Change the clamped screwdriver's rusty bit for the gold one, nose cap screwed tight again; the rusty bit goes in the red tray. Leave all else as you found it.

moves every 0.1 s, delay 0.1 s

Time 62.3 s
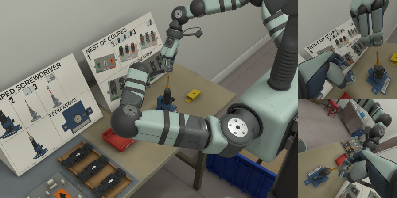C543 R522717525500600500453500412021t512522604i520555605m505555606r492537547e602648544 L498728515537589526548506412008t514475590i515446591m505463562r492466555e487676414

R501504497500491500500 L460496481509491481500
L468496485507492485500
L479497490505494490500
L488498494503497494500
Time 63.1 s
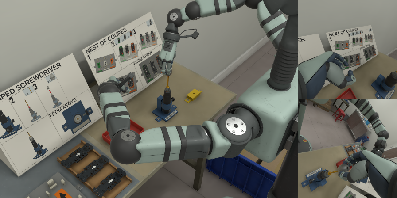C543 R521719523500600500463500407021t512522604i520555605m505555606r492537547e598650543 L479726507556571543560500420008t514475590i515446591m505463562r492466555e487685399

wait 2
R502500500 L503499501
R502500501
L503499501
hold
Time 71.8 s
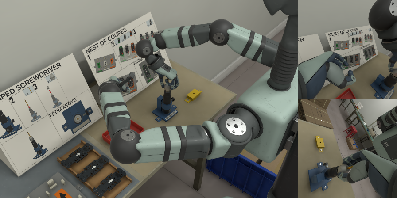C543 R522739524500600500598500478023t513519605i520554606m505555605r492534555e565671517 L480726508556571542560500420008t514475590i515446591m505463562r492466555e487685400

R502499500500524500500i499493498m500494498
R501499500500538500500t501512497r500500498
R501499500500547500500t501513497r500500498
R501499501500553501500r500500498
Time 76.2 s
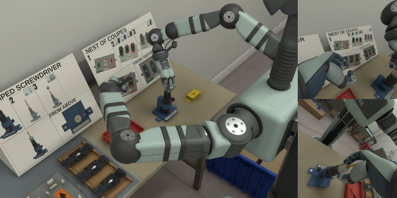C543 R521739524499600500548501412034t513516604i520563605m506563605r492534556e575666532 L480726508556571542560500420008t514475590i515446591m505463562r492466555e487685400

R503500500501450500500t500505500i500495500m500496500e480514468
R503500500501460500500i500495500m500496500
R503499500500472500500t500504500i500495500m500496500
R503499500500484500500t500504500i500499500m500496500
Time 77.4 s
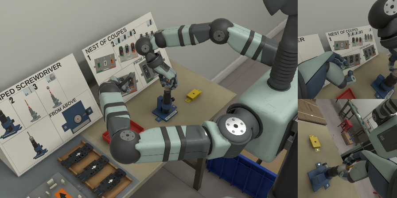C543 R521739524500600500590500457021t512522604i520556605m505557605r492534553e566672519 L480726508556571543560500420008t514475590i515446591m505463562r492466555e487685400

R502499500500553500500t502512497i499493498r500500498
R501499500499554500500t502514496i499492498m499493498r500500498
R501499500500554501500t502516495i499491497m499492497r500500498
R501499500500554501500t502514497i498492498m500493498r500500498
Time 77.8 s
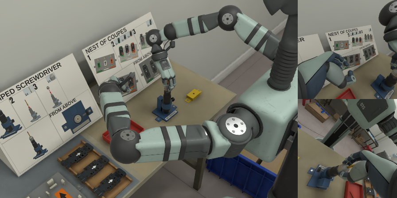C543 R521739524500600500536500407021t513523604i521555605m505556605r492534550e575666532 L480726508556571542560500420008t514475590i515446591m505463562r492466555e487685400

R501499500500554500500t502515496i498491497m500492497r500501498
R501499500499554500500t502516495i498490497e538488528
R501499500500554501500t501511497i499493498m500494498
R501499501500554501500r500501499
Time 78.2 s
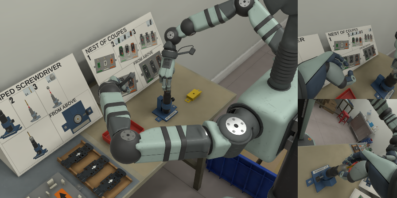C543 R521739524501600500451500413021t513523604i520555605m505556605r492535548e594657546 L480726508556571542560500420008t514475590i515446591m505463562r492466555e487685400

R500499501500554501500
R500499501500555501500t502512497
R501499501500555500500t502511497e505488494
R501499501500555500500t502512497i498492498
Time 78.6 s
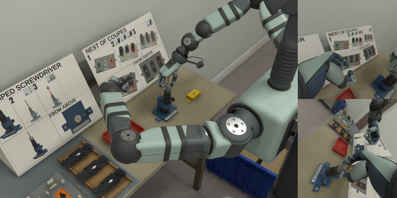C543 R521739524501600500404501472021t513523604i521556605m505556605r492536547e602651547 L480726508556571543560500420008t514475590i515446591m505463562r492466555e487685400

R501499501500554500500t501512497
R501499500500554501500t501514497i498491498m500493498
R501500500500554501500t500511497i499492498m500494498
R501500501500555500500
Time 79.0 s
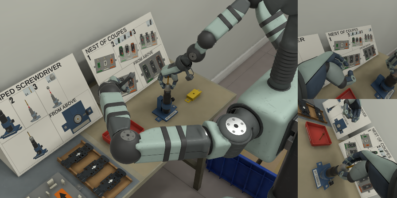C543 R521739524500600500412500547021t513522605i520555606m506556605r492536547e591645532 L480726508556571542560500420008t514475590i515446591m505463562r492466555e487685400

R501500501500552500500
R502500501500547500500i498494498m499495498
R502500501500537501500t501506499i499497499m500498499e476514475
R502500501500524501500t501500500i500501500m501500500
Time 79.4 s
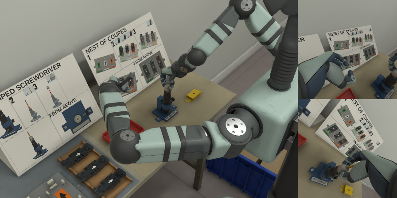C543 R521739524500600500460500591022t512522604i520555605m505556605r492536547e578648517 L480726508556571543560500420008t514475590i515446591m505463562r492466555e487685400

R503499501500507500500m500501500
R502500501500490500500t501500500i500501500m500501500
R502500501500473500500t500499500i500501500m500501500
R502499501500459500500i500502500m500502500
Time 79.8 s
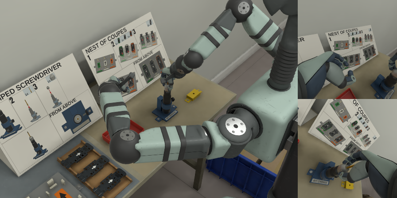C543 R521739524500600500457500590025t513520605i521557605m506557605r492536547e578648517 L480726508556571542560500420008t514475590i515446591m505463562r492466555e487685400

R502499500500450500500t500495500i500506500m500505500r500500501
R502499500500447500500r500499504
R501499500500446501500t500497500r500498505
R501499500500445501500i499501500r500498505
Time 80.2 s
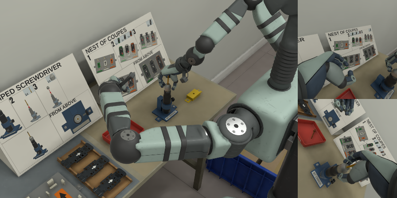C543 R521739524501600500405501532034t513516605i521562605m506562605r492534550e594646537 L480726508556571542560500420008t514475590i515446591m505463562r492466555e487685400

R501499500500444501500r500499504e526521539
R500498500500444500500r500500503
R501499500500444500500
R501499500500444501500t500501500
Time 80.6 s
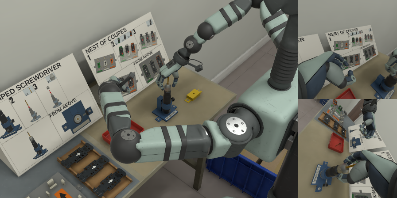C543 R521739524501600500407501463035t513515605i520563605m506562605r492534554e602651547 L480726508556571542560500420008t514475590i515446591m505463562r492466555e487685400

R501500500500444501500r500500501
R501500500500444500500
R502500499501445500500
R502500499500445500500
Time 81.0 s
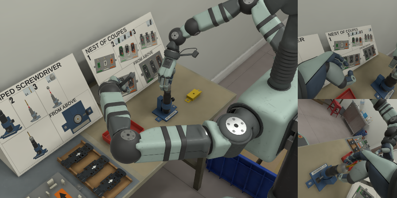C543 R521739524500600500462500408034t513516605i520563605m506562605r492534555e594657546 L480726508556571542560500420008t514475590i515446591m505463562r492466555e487685400

R503500499500445499500
R503500499500444499500
R502499499501445500500
R502499500501445500500
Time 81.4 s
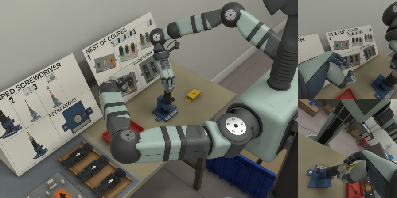C543 R521740524500600500539500408034t513516605i520563605m506562605r492534556e578664535 L480726508556571542560500420008t514475590i515446591m505463562r492466555e487685400

R503499500500447500500t500504500i500496500m500496500
R503500500500451500500t500505500i500495500m500495500e481514469
R503499500500460500500t499505500i500495500m500495500
R503499500501472500500t499505500i500495500m500495500
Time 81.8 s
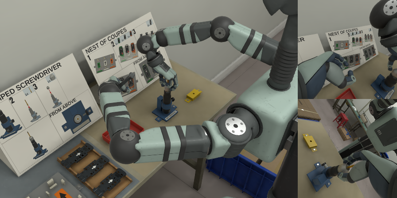C543 R521739524500600500593500464025t513520605i520558605m506558605r492534556e566671519 L480726508556571542560500420008t514475590i515446591m505463562r492466555e487685400

R502499500500484500500t500505500i500495500m500501500
Rt500502499i500499499m500499499
R502500500500499500500t500509498i500496499m500496499r500500499
Rt500514496i499493498m499493498r500500497
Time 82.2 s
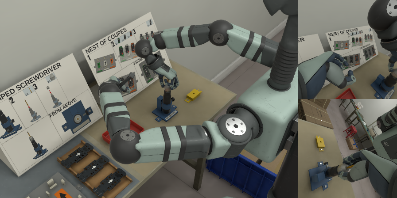C543 R521739524500600500598500478023t513522605i520557605m506557605r492534555e565672517 L480726508556571542560500420008t514475590i515446591m505463562r492466555e487685400

Rt500512496m500494498
R502500500500510500500t500513496m500494498
R503500500500524500500r500500498
R503499500500538501500t500512497r500500498
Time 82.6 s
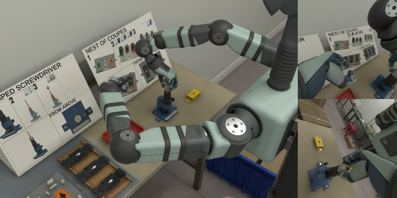C543 R521739524500600500595500469021t513522604i520556605m506557605r492534553e565672517 L480726508556571543560500420008t514475590i515446591m505463562r492466555e487685400

R502499500500547501500t501512497r500500498
R502499500500553500500
R502499500499554500500r500500498
R501499500499554500500
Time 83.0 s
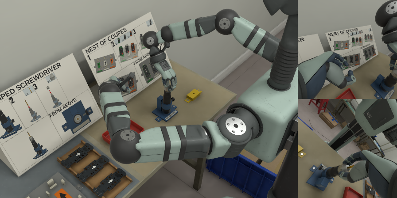C543 R521739524500600501553500416021t512522604i520556605m506557605r492534550e572668529 L480726508556571542560500420008t514475590i515446591m505463562r492466555e487685400

R501499500500554501500
R501499500500554501500t502512497r500501498
R501499500500555501500t502514496i499493498m499493498e538487528
R500499500500555500500t503516496i499492498m499492498
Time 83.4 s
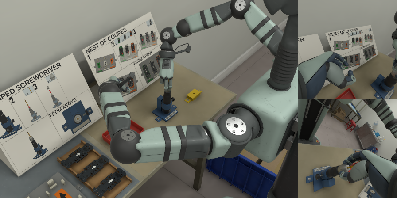C543 R522740524500600500479500402021t512522604i520556605m506557605r492534548e586660541 L480726508556571543560500420008t514475590i515446591m505463562r492466555e487685400

R500498501500554500500t502512497i499494498m499494498r500501499
R500498501500554501500
R500499501500554501500r500501500e517491504
R501499501500554501500t501514496i499492498m500493497
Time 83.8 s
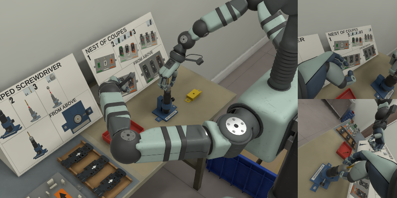C543 R522740524501600500416501445021t513523604i520556605m505557605r492535547e600655548 L480726508556571543560500420008t514475590i515446591m505463562r492466555e487685400

R501499501500555500500t501512497i499493499m500494498
R501499501500555500500t501512497i499493498m500493498
R501499501500555500500t501514496i499491497m500492497
R501499501500555500500t501511497i499493498m500493498
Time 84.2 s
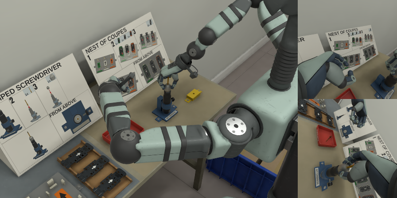C543 R521740524501600500405501530021t513523604i520556605m505557605r492536547e595647538 L480726508556571543560500420008t514475590i515446591m505463562r492466555e487685400

R501500501500554500500e460498452
R502499501501552501500t501512497
R502499501500547501500t501512497m500494498
R502500501500536500500t500506499i499497499m500497499
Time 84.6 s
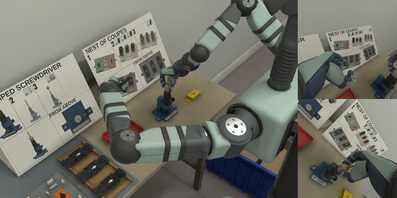C543 R521740524500600500442500582021t513522604i520556605m506557605r492536547e583646524 L480726508556571542560500420008t514475590i515446591m505463562r492466555e487685400

R503500501500524500500t501500500i500501500m499500500
R503499501500507500500t501500500m500501500
R503499501500491500500t500499500i500501500
R502499501500473500500i500501500m500501500
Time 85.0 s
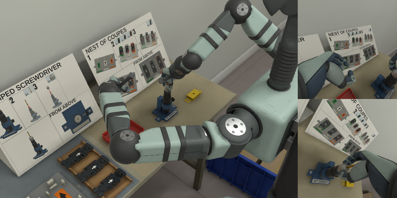C543 R521740524500600500465500594024t513521605i520557605m506558605r492536547e577649516 L480726508556571542560500420008t514475590i515446591m505463562r492466555e487685400

R502499501500459500500t499499500i500501500m500502500
R501499500500450500500t500495500i500505500m500505500r500500501e532495546
R502499500500447501500t500496500m500504500r500499504
R502499500500445501500t500497500r500498505
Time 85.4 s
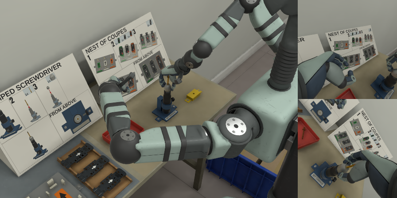C543 R521740524501600500418501557031t513518605i520561605m506561605r492536548e586645527 L480725508556571543560500420008t514475590i515446591m505463562r492466555e487685400

R501499500500445501500r500498505
R500499500500444500500r500499504
R500499500500445500500r500500503
R501499500500444500500
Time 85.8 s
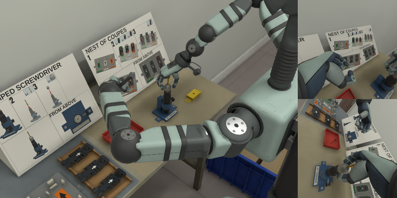C543 R521740524501600500404501473034t513516605i520563605m506563605r492534554e601652547 L480726508556571542560500420008t514475590i515446591m505463562r492466555e487685400

R501499500500444501500
R501500500500444501500
R502500500500444500500
R502500499500445500500
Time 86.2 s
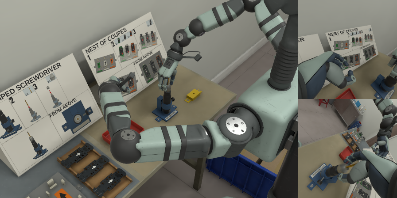C543 R521740524500600500453500412034t513516605i520563605m506563605r492534555e594657546 L480726508556571542560500420008t514475590i515446591m505463562r492466555e487685400

R502500499500445500500
R502500499501445500500
R503499499501445500500
R503499499500445499500
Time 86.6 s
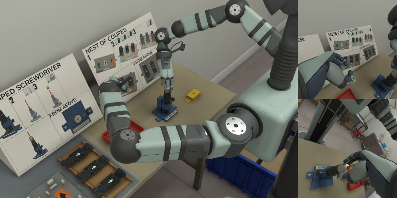C543 R521740524499600500530501405034t513516605i520563605m506563605r492534555e578664535 L480726508556571542560500420008t514475590i515446591m505463562r492466555e487685400

R503500500500445499500t500501500m500499500
R502500500500447500500t500505500i499496500m500496500e474520465
R502499500501451500500t500506500i499495500m500495500
R503498499501460500500t500505500i500495500m500495500
